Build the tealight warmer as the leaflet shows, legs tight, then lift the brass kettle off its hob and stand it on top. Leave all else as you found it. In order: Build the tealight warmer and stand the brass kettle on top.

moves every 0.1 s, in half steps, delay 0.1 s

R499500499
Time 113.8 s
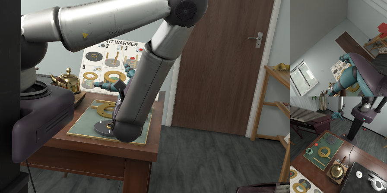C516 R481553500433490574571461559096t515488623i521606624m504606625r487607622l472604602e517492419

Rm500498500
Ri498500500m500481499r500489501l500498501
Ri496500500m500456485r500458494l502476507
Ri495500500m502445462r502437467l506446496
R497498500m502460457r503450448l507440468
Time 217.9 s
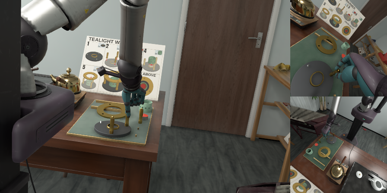C516 R495596540501600506518494598000t510537625i520557625m507545569r490541562l478540557e491469465

Rt509512496i498489496
hold
Rt504499500i499501500
Rt502496500i499504500
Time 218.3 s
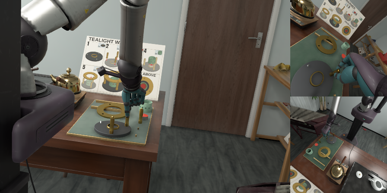C516 R495596540501600506518494598002t514535625i516559625m507545569r490541562l478540557e491469465

Rt501496499i500505499
Rt497497499i502503499
Rt492500500i507500500
Rt489504500i511496500
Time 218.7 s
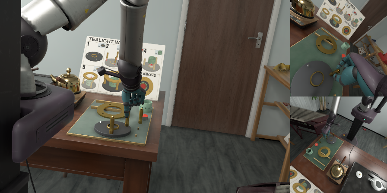C516 R495596540501600506518494598008t514531624i517564625m507545569r490541562l478540557e491469465

Rt489506500i510494500
Rt496508500i505494500
Rt504510499i498491499
Rt510512498i494488497
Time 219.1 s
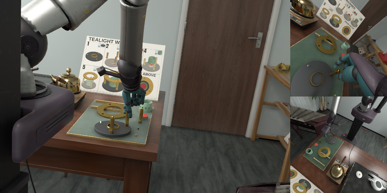C516 R495596540501600506518494598000t503538625i528557625m507545569r490541562l478540557e491469465

Rt512508499i495491497
hold
Rt509505499i497494497
Rt509506498i496493497
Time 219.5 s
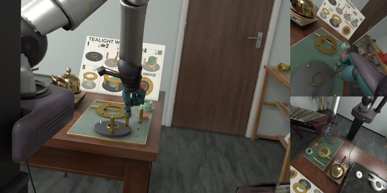C516 R495596540501600506518494598000t508541625i524554625m507545569r490541562l478540557e491469465

Rt510507497
Rt510509497i496491496
Rt510510496i496491496
Rt511511496
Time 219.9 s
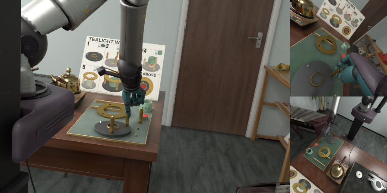C516 R494596540501600506518494598000t508538624i520557625m507545569r490541562l478540557e491469465

hold
Rt508499500i498502500
Rt506497500i498504500
Rt506495500i499505500
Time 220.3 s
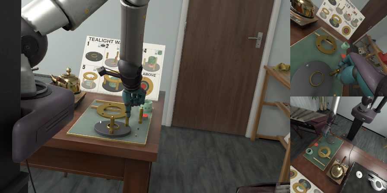C516 R495596540501600506518494598003t512535624i516560625m507545569r490541562l478540557e491469465

Rt501496500i501503500
Rt494499500i505501500
Rt489502500i509498500
Rt488506500i510495500
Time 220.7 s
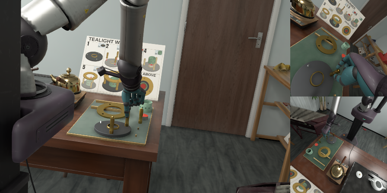C516 R495596540501600506518494598008t512531624i519563625m507545569r490541562l478540557e491469465

Rt493507500i507494499
Rt501509500i501492499
Rt508511499i496489497
Rt510512498i494488497
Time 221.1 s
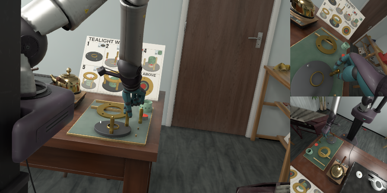C516 R495596540501600506518494598000t503538625i527557625m507545569r490541562l478540557e491469465

Rt511507499i496493498
hold
Rt511507498i497493497
Rt511508497i496493496
Rt512509497i496492496
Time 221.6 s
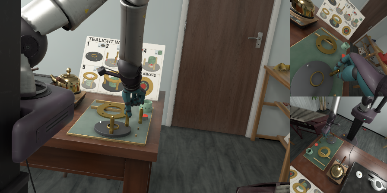C516 R495596540501600506518494598000t506539625i524555625m507545569r490541562l478540557e491469465

Rt513510497i496492496
hold
Rt514511496i497491496
hold
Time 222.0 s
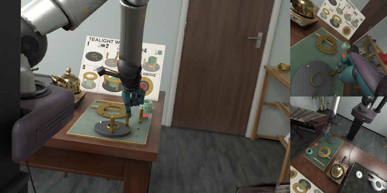C516 R494596540501600506518494598000t505538624i519557625m507545569r490541562l478540557e491469465

Rt508497500i498503500
Rt506494501i499506501
Rt505494501i500506500
Rt498497500i503503500
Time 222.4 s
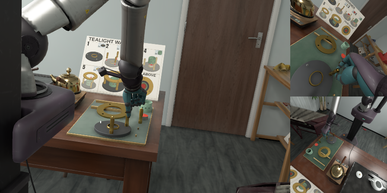C516 R495596540501600506518494598004t513534624i515561625m507545569r490541562l478540557e491469465

Rt491500500i508499500
Rt488504500i511496500
Rt490506500i509494500
Rt498508500i503493499
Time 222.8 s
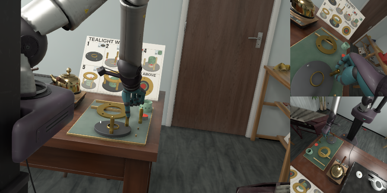C516 R494596540501600506518494598006t507532625i523562625m507545569r490541562l478540557e491469465

Rt506510499i497490498
Rt510512498i494488496
Rt511508499i495492498
Rt509505499i497494498
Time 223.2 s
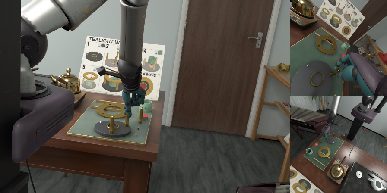C516 R495596540501600506518494598000t507542624i525554624m507545569r490541562l478540557e491469465

hold
Rt510506498i497493497
Rt511507497i496493496
Rt512508497i496492496
Ri497491496
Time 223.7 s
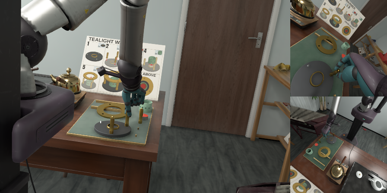C516 R495596540501600506518494598000t506540624i522556625m507545569r490541562l478540557e491469465

Rt512509497i497490496
Rt512510497
Rt508509497
Rt507503499i501496498
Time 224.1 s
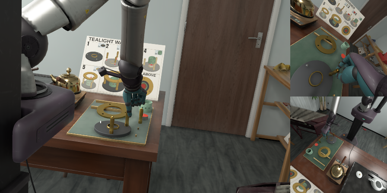C516 R496596540501600506519494598000t509539623i516558625m507545569r490541562l478540557e491469465

Rt507494501i500504500
Rt506492501i499507500
hold
Ri500503500
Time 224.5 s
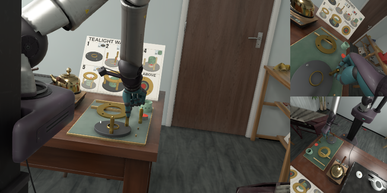C516 R495596540501600506518494598005t514533624i516562625m507545569r490541562l478540557e491469465

Rt500499500
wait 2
Rt500499500i500499500m499500502r500500502l500500501
Ri499499501r500499503l500500502
Rt499503500m500499505r500499503l501499503
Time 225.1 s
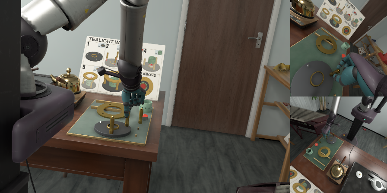C516 R495596540501600506518494598009t515530624i516564625m506545570r490541563l478540557e491469465

Rt500505500i500496500
Ri501494500
Rt500504500i501494500
Rt500499500
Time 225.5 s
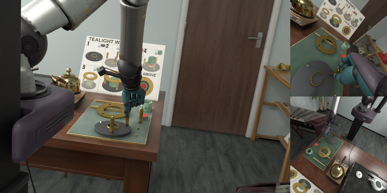C516 R495596540501600506518494598004t515534625i516561626m507544575r490540566l479539560e491469465

Rt501508497i501492497m500500499l500500499
Rt502519493i503483493m500500497r500500497l500500497
Rt503527489i505475488
Rm500500497r500500497l501500497
Rm500500497r500500497l501500498
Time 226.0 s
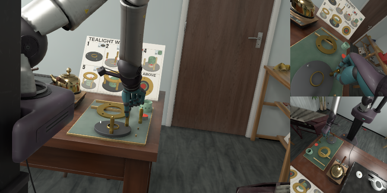C516 R495596540501600506518494598001t515535624i516559625m507544572r491540563l479539557e491469465

Rm500500497l500500498
Rm500500497r500500497l500500498
hold
Rm500500497r499500497l500501498
hold
Rm500500497r500501498l500501498
R499498499500512500500
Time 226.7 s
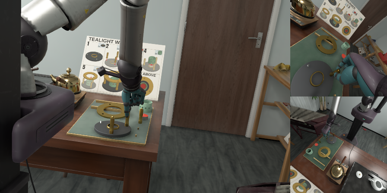C516 R495596540501600506518494598001t515535624i516559625m507544567r490540558l479540553e491469465

R499498499500528500500m500500497r500502499l500501499
R499498499500542500500
R499498499501548499500
R500498497501550499500t504520493i504481492m500501499r499501499l500501499
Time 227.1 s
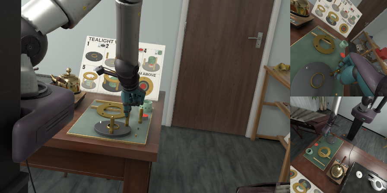C516 R494596540501600506529494596001t514535624i516558625m507544563r490541557l478541551e485467470

R500498497500552497500t504512496i502489496
R501498499499552499500t505511497r500501499e399492559
R501498499499552499500t506513496i500487495r500501500
R501498499500552500500t507516495i502484494
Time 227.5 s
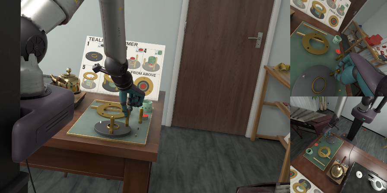C516 R494596540503600506554494584002t512535624i517559625m507545562r490542556l478542551e470465480

R500498497500550500500t508520493i503482493
R500498497499550499500t508522491i503479491
R499498499500550497500t508524490i502477489
R497498500501538499500t509525490i501476489
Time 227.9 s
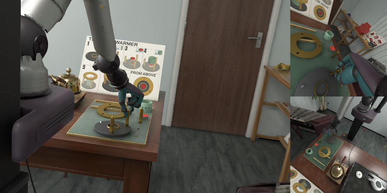C516 R495596540504600504575495566001t512536624i520558625m507545562r490543556l478542551e454465488

R499496501501524499500
Rt512524490
hold
Rt514525489i504478490
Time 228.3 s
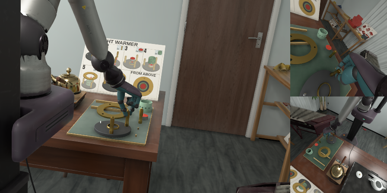C516 R494596540505600504585494553001t509536623i516558625m507545562r490543556l478542551e440468492

hold
Rt513522492i503481492
Rt505509498i500491497
Rt498499500i498500500
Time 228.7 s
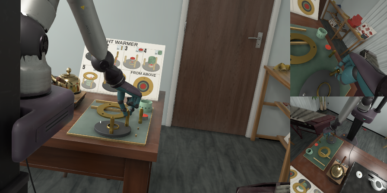C516 R494596540505600504585494552001t511536624i518558625m507545562r490543556l478542551e439468493

Rt499497500i498503500
Rt500496500i499505500
Rt503493500i499507500m500499504r500499504l501498503
Rt504495500i499505500l500499503
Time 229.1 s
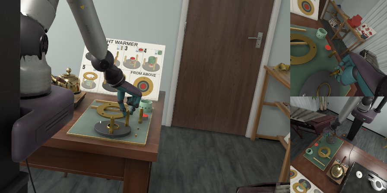C516 R494595540505600504585494552007t510532624i516562625m507545562r490543556l478542551e439468493

R500500497t504497500i499502500m499499508r500497504l500499503
Rm499499507r500499505l501497504
Rr500499505l501498504
Rm500499503r500500504
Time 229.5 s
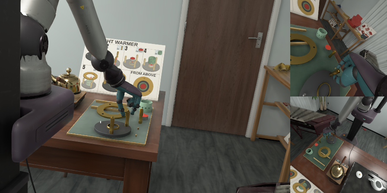C516 R494596540505600504585494552012t514528624i515566625m506543571r490540562l479539556e439468493

Rm500500502l500500502
Rr500500502l500500502
Rm500501501r500500501
hold
hold
Rt501500500m500500501
hold
R503500497
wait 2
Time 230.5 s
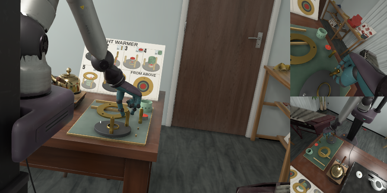C516 R494596540505600504585494552012t515528624i515566625m506543574r490540566l478539559e439468493

hold
R500482497t500497500i499503500
R500464500
R509446511500496500500i500503500
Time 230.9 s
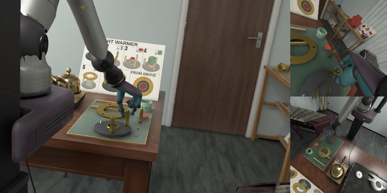C516 R495595540505600504585494552013t515527624i515566625m506543574r490540566l478539559e439468493

R520442528500490500500
R535456553500482500500
R547474570499478501500
R550490575499476501500
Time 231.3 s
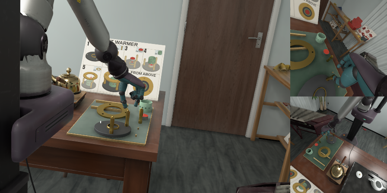C516 R497587544505600504583494555017t515525624i515569625m506543575r490540566l478539559e434466491

R550496573499478501500
R541500561500480500500
R535504550500484500500
R522510532
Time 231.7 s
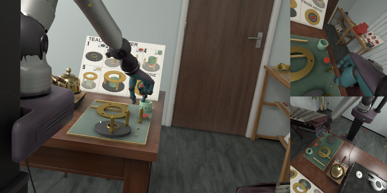C516 R504586554504600503576495564017t515525624i515569625m506543575r490540566l478539559e437471495

R513516518
R504514507
hold
hold
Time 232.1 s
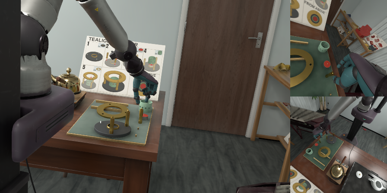C516 R507589560504600503573495569017t515525624i515569625m506543575r490540566l478539559e442474497

hold
hold
R500516497500498500500
R500534497
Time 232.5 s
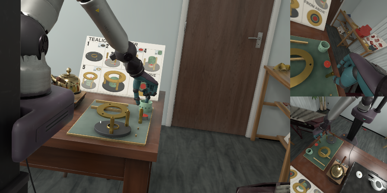C516 R507589560504600503573495568017t515525624i515569625m506543575r490540566l478539559e442474497

R500548497
R499550499
R499542499
R500532497
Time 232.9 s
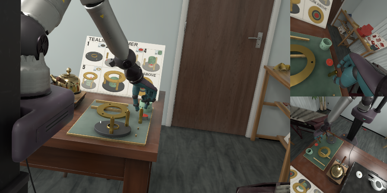C516 R507596560504600503572495569017t515525624i515569625m506543575r490540566l478539559e449476497

hold
hold
R501502499
hold
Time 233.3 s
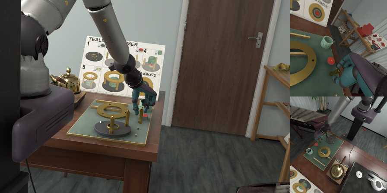C516 R507599560504600503572495569017t515525624i515569625m506543575r490540566l478539559e453478497

hold
hold
Rt500504500i499495500
hold
Rt500504500i500494500
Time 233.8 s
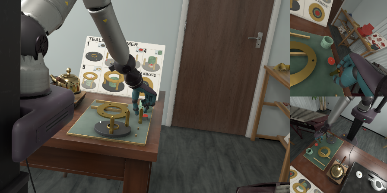C516 R507600560504600503572495569014t515526624i515567626m506543574r490540566l478539559e454478497

Rt500504500i501494500
Ri501494500
Rt500503501i501494500
Rt500503501i501494500
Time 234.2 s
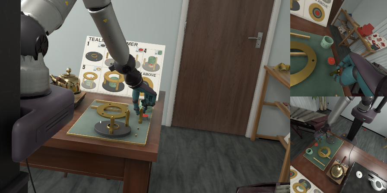C516 R507600560504600503572495569006t515531624i516561626m506543574r490540566l478539559e454478497

Rt500504500
Rt500504499i500496499
Rt501508497i501492497m500500498r500500498l501500499
Rt501512496i502488495m500500497r500500497l501500497
